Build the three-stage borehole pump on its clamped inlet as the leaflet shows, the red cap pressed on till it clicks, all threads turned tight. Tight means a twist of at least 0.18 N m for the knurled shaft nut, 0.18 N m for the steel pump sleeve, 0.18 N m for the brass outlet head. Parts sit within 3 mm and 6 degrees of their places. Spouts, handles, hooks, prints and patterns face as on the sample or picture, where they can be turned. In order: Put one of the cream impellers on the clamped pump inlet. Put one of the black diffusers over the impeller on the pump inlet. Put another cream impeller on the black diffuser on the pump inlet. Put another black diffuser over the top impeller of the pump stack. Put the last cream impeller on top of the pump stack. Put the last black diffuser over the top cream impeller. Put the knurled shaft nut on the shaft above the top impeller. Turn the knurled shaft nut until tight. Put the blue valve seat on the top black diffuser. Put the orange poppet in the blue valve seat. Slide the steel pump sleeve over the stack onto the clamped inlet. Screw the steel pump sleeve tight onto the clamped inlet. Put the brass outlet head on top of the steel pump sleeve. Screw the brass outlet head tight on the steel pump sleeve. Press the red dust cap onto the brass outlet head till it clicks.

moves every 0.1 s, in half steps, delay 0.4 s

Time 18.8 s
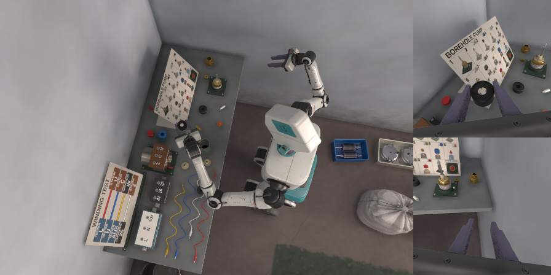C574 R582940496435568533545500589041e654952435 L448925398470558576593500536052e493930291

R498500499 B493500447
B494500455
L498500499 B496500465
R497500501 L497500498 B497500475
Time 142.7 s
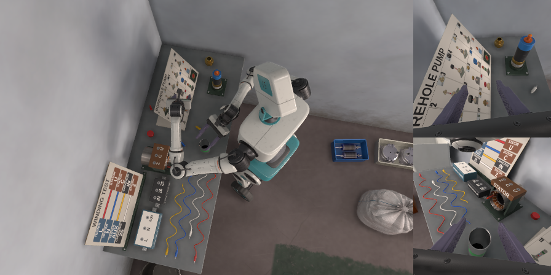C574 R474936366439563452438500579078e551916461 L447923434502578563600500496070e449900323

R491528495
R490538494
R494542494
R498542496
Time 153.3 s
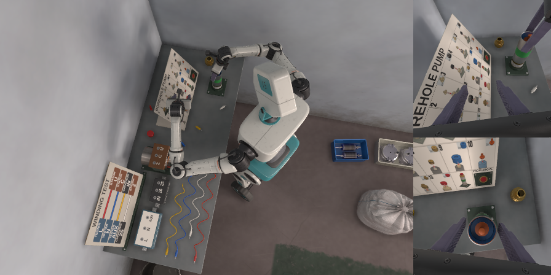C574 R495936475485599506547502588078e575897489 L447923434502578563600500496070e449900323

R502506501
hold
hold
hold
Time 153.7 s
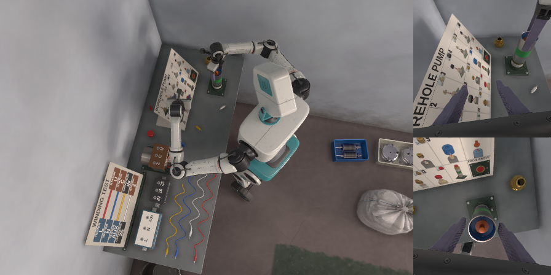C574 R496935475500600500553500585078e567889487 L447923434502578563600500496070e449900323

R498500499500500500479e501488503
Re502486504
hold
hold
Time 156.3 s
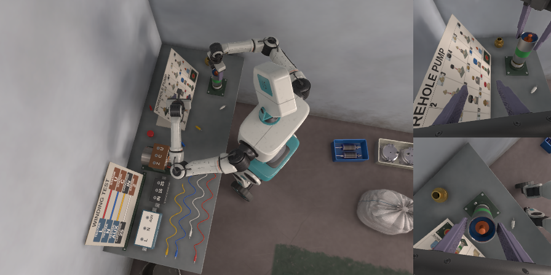C574 R496936475500600500548500412072e568885489 L447923434502578563600500496070e449900323

R500500500500412500500
R500500500500398500500
R500500500500398500500
R500500500500398500500
R500500500500396500500
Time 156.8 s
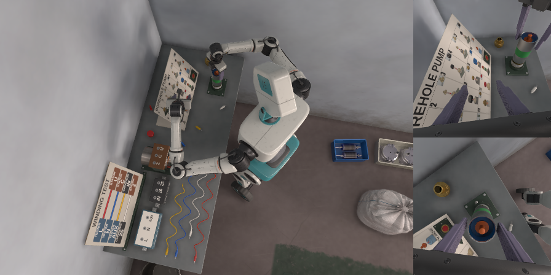C574 R496936475500600500567500426072e568885489 L447923434502578563600500496070e449900323

R500500500500396500500
R499500502500398500500
R499500502500398500500
R500500500500396500500
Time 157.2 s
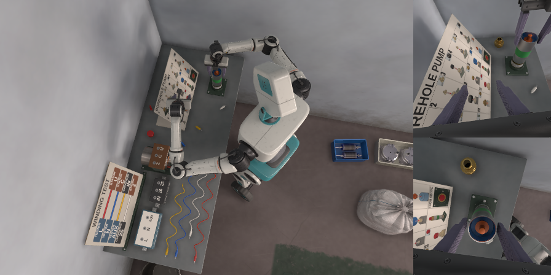C574 R496936475500600500600500494072e568883489 L447923434502578563600500496070e449900323

R501500498500396500500
R501500498500398500500
R500500500500398500500
R500500500499396502500
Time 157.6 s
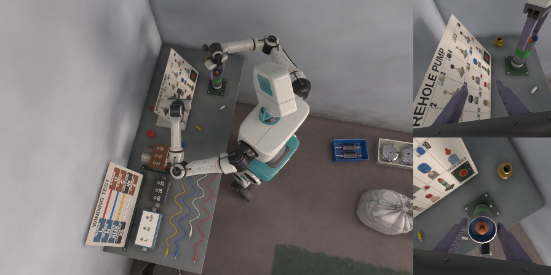C574 R496936475500600500574500567072e568882489 L447923434502578563600500496070e449900323

R500500500499396502500
R500500500500398500500
R500500500500398500500
R500500500500396500500
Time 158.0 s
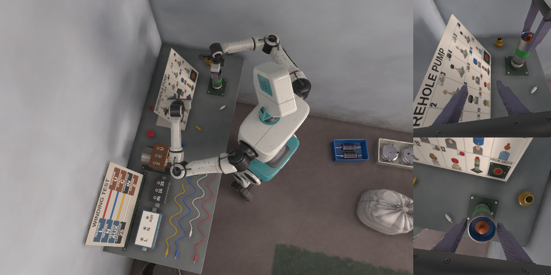C574 R496936475500600500505500600072e568881489 L447923434502578563600500496070e449900323

R500500500500396500500
R500500500500398500500
R500500500500398500500
R500500500500396500500
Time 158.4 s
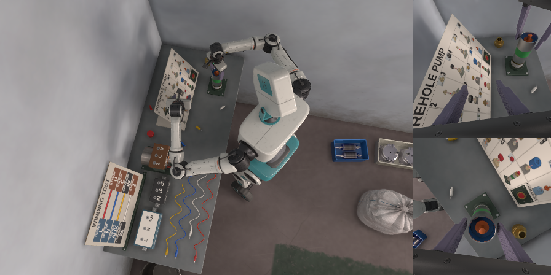C574 R496936475500600500433500574072e569880490 L447923434502578563600500496070e449900323

R500500500500396500500
R500500500500402500484
R500500500500428500500
R500498500500456500500
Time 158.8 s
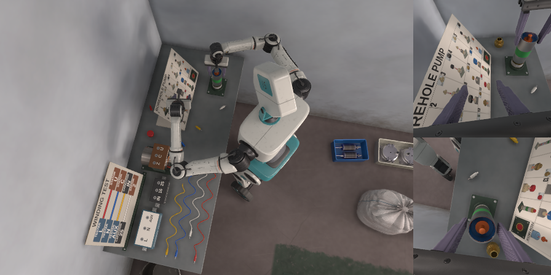C574 R496936475500600500400500504072e569879490 L447923434502578563600500496070e449900323

R500498500500480500500
R500500500
hold
hold
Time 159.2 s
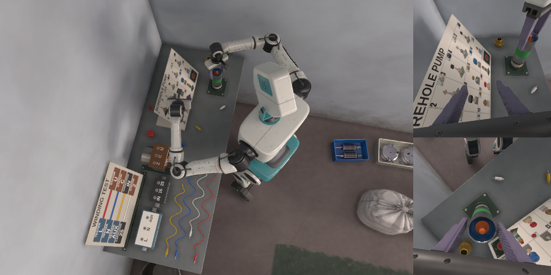C574 R496936475500600499417500445072e569878490 L447923434502578563600500496070e449900323

R500500500500500500495
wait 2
R500502500500544500500
R500502500500588500500
R500502500500602500500
R500502500500602500500
R500502500500602500500
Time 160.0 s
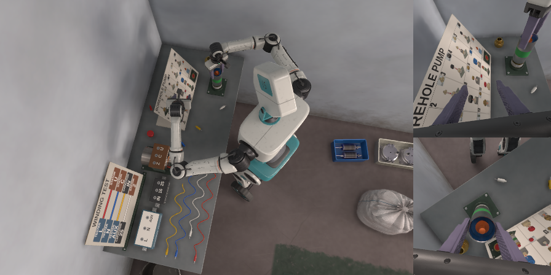C574 R496936475500600499420500440060e569878490 L447923434502578563600500496070e449900323

R500502500500598500500
R500502500500574500500
R500502500500548500500
R500502500500536500500
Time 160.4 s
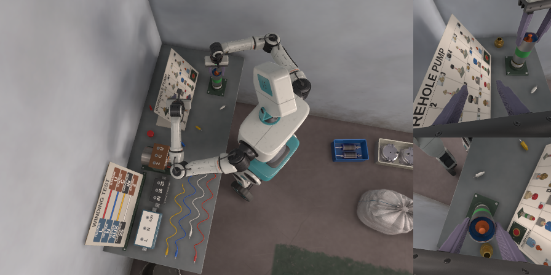C574 R496936475500600500400500508060e569879490 L447923434502578563600500496070e449900323

R500502500500534500500
R500502500500534500500
R500502500500534500500
R500502500500532500500
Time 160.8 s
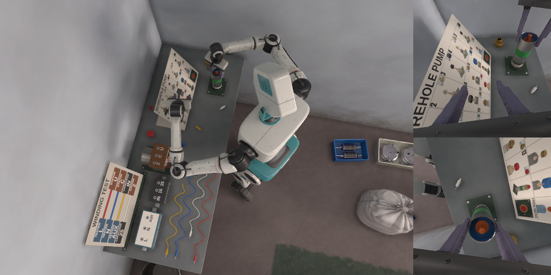C574 R496936475500600500421500561060e569880490 L447923434502578563600500496070e449900323

R500502500500532500500
R500502500500534500500
R500502500500534500500
R500502500500534500500
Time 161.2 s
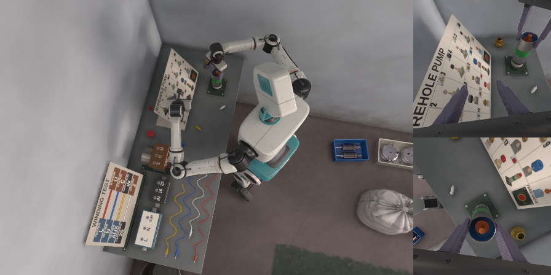C574 R496936475500600500439500579060e569880490 L447923434502578563600500496070e449900323

R500502500500538500500
R500502500500562500500
R500502500500584500500
R500502500500572500500
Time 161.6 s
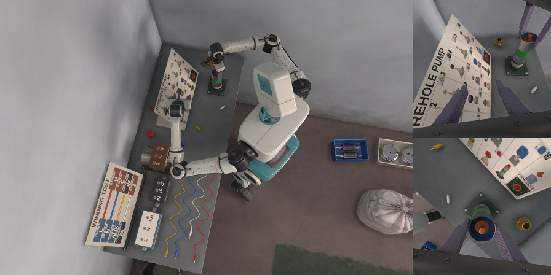C574 R496936475500600500462500592060e569880490 L447923434502578563600500496070e449900323

R500502500500548500500
R500502500500536500500
R500502500500534500500
R500502500500534500500
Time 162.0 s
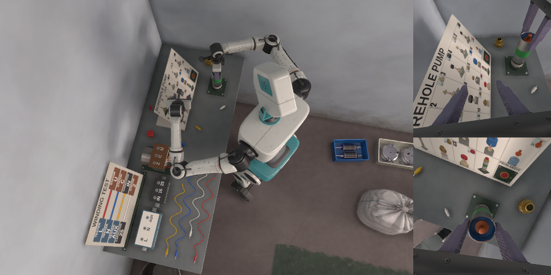C574 R496936475500600500507500600060e569881490 L447923434502578563600500496070e449900323

R500502500500538500500
R500502500500562500500
R500502500500588500500
R500502500500600500500
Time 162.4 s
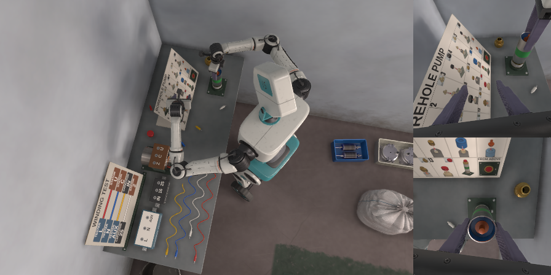C574 R496936475500600501538500592060e568881489 L447923434502578563600500496070e449900323

R500502500500598500500
R500502500500574500500
R500502500500548500500
R500502500499536502500
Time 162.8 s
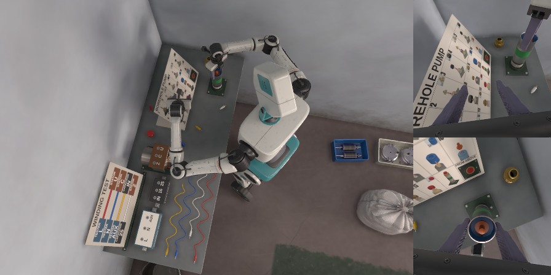C574 R496936475500600501576500564060e568882489 L447923434502578563600500496070e449900323

R500502500499534502500
R500502500499534502500
R500502500499538502500
R500502500499562502500
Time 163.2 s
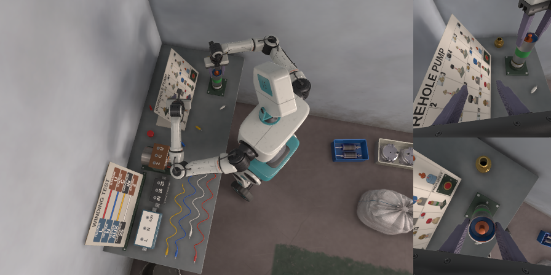C574 R496936475500600501599500513060e568883489 L447923434502578563600500496070e449900323

R500502500499588502500
R500502500499600502500
R500502500499598502512
R500502500499574502500
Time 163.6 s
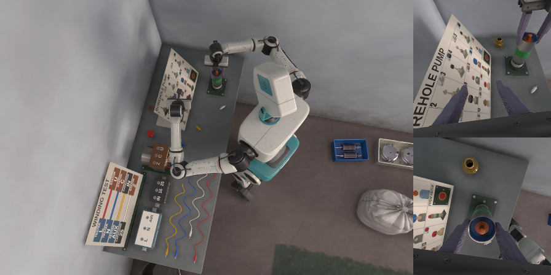C574 R496936475500600500599500485060e568883489 L447923434502578563600500496070e449900323

R500502500500544500500
R500500500500520500500
hold
hold
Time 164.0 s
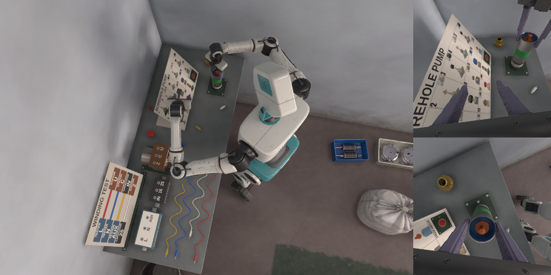C574 R496936475501600500565500424060e568885489 L447923434502578563600500496070e449900323

hold
hold
hold
R500500500499456502500
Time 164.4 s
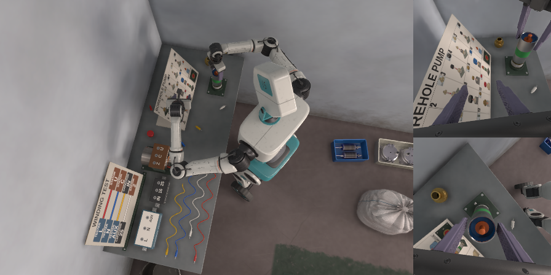C574 R496936475501600500548500413072e567885488 L447923434502578563600500496070e449900323

R500500500499412502500
R500500500502398501500
R499500502502398501500
R500500500500396500500
R500500500500396500500
R500500500500398500500
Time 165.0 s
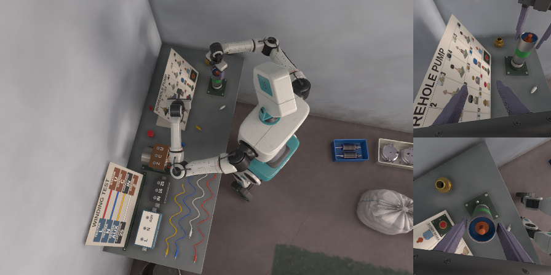C574 R496936475500600499574500433072e568885489 L447923434502578563600500496070e449900323

R500500500500398500500
R500500500500396500500
R500500500500396500500
R500500500500396500500
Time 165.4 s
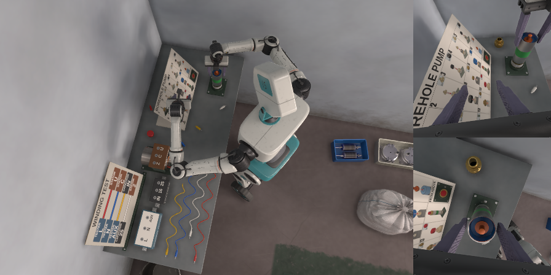C574 R496936475500600500600500506072e568883489 L447923434502578563600500496070e449900323

R500500500500398500500
R500500500500398500500
R498500499500396500500
R498500499500396500500
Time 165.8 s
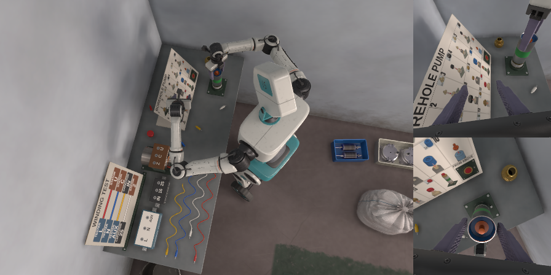C574 R496936475500600500566500575072e568882489 L447923434502578563600500496070e449900323

R500500500500398500500
R500500500500398500500
R500500500500396500500
R500500500500396500500
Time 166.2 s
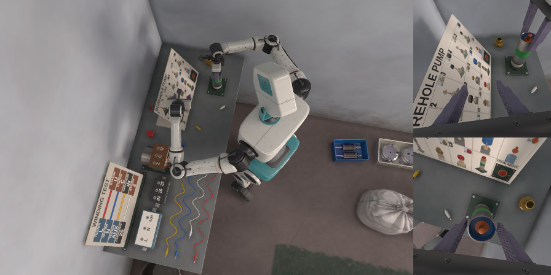C574 R496936475500600500494500600072e568881489 L447923434502578563600500496070e449900323

R500500500500396500500
R500500500500398500500
R500500500498398499500
R500500500500396500500
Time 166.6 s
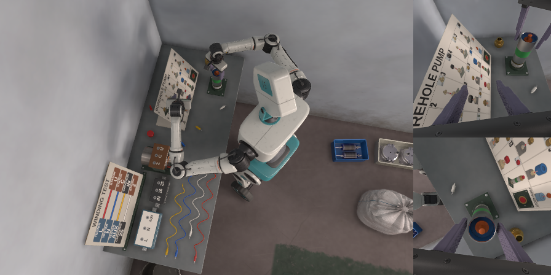C574 R496936475500600500425500566072e569880490 L447923434502578563600500496070e449900323

R500500500500402500484
R500500500500428500500
R500500500500456500500
R500500500500480500500
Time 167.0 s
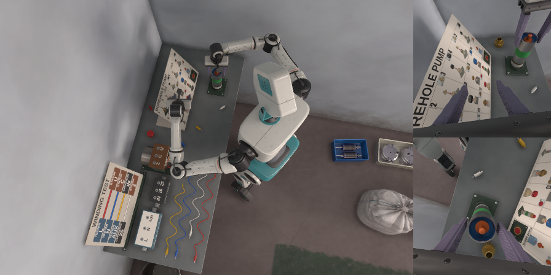C574 R496936475500600500400500493072e569879490 L447923434502578563600500496070e449900323

hold
R500500500500500500500
R500500500500500500495
hold
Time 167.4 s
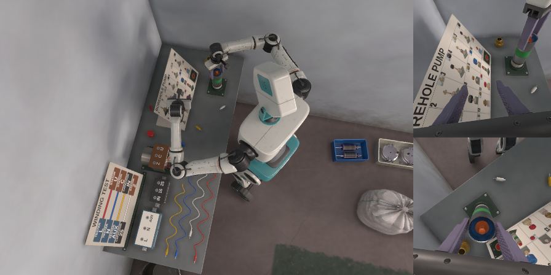C574 R496936475500600500419500441060e569878490 L447923434502578563600500496070e449900323

hold
R500500500500544500500
R500500500500588500500
R500500500500602500500
R500500500500602500500
R500500500500602500500
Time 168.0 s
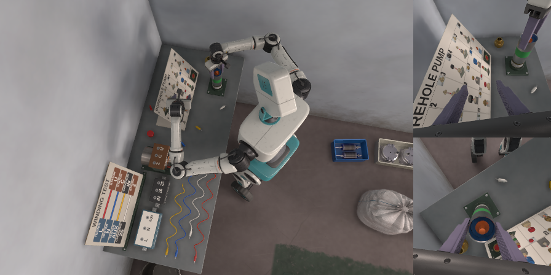C574 R496936475500600500418500443060e569878490 L447923434502578563600500496070e449900323

R500500500500604500500
R500500500500604500500
R500500500500602500500
R500500500500602500500
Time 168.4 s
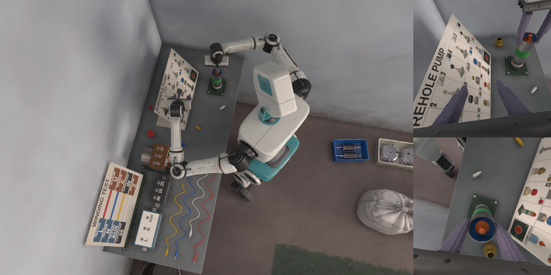C574 R496936475500600500401500516060e569879490 L447923434502578563600500496070e449900323

R500500500500604500500
R500500500500604500500
R500500500500602500500
R500500500500602500500
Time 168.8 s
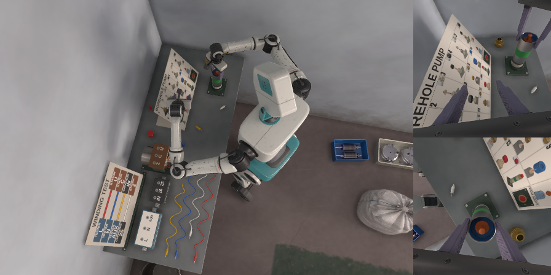C574 R496937475500600500442500581060e569880490 L447923434502578563600500496070e449900323

R500500500500604500500
R500500500500604500500
R500500500500602500500
R500500500500602500500
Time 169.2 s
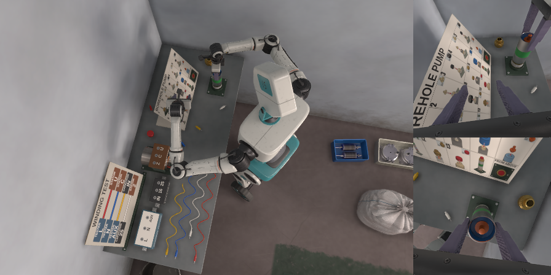C574 R496937475500600500517500599060e569881489 L447923434502578563600500496070e449900323

R500500500500604500500
R500500500500604500500
R500500500500604500500
R500500500500602500500
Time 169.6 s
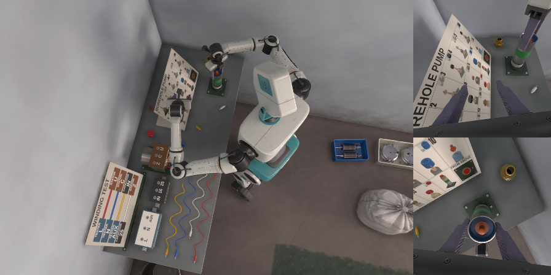C574 R496937475500600500582500557060e568882489 L447923434502578563600500496070e449900323

R500500500500602500500
R500500500500604500500
R500500500500598500512
R500500500500572500500
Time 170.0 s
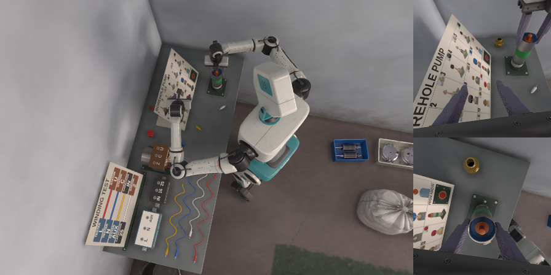C574 R496937475500600500598500482060e568884489 L447923434502578563600500496070e449900323

R500500500500544500500
R500500500500520500500
hold
R500500500500500500500
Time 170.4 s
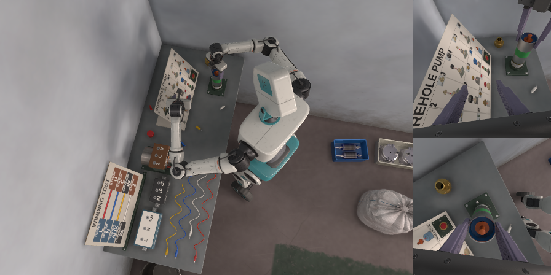C574 R496937475500600500560500420060e568885489 L447923434502578563600500496070e449900323

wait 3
R500500500500456500500
R500500500500412500500
R500500500500398500500
R500500500500398500500
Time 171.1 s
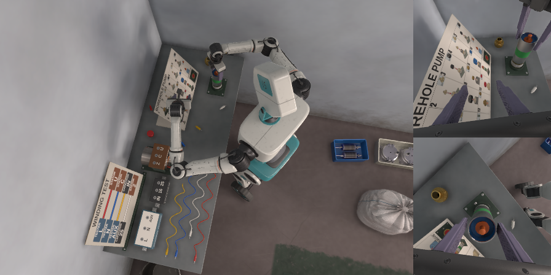C574 R496937475500600500549500413072e568886488 L447923434502578563600500496070e449900323

R500500500500396500500
R500500500500396500500
R500500500500396500500
R500500500500398500500
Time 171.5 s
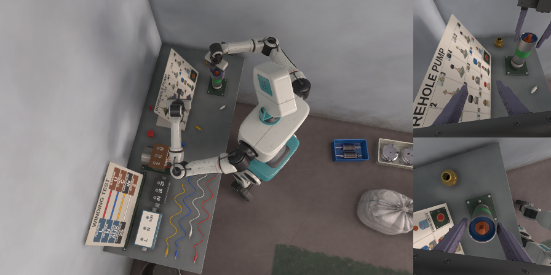C574 R496937475500600500586500449072e568884489 L447923434502578563600500496070e449900323

R500500500499398502500
R500500500499396502500
R500500500500396500500
R500500500500396500500
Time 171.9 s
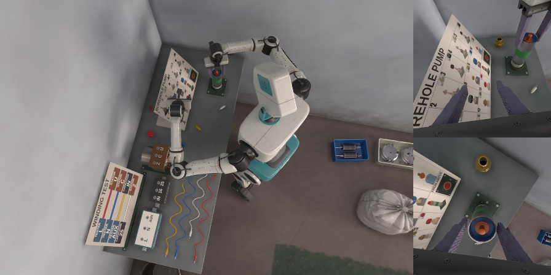C574 R496937475501600500597499526072e568883489 L447923434502578563600500496070e449900323

R500500500500396500500
R500500500500398500500
R498500499500398500500
R500500500500396500500
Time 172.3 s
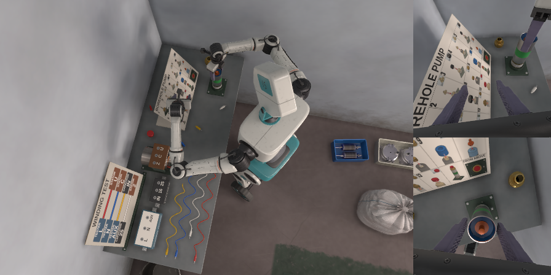C574 R496937475500600500550500587072e569882489 L447923434502578563600500496070e449900323

R500500500500396500500
R500500500500398500500
R500500500500398500500
R500500500500396500500
